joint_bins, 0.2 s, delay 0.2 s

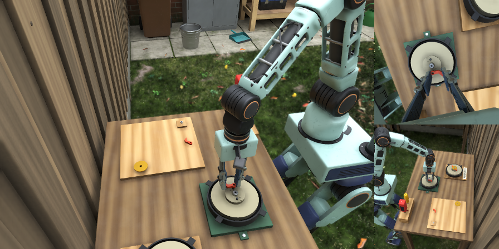R joints -16 15 9 116 -2 49 -68, 406 162 952, -1 1 -100, 100 5 -1, 32. Torso joints 321. Base. Camera 609 643 1603, -12 -75 -65, -99 17 -1

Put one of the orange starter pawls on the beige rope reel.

128 129 128 129 128 126 128 36 128 128 128 128
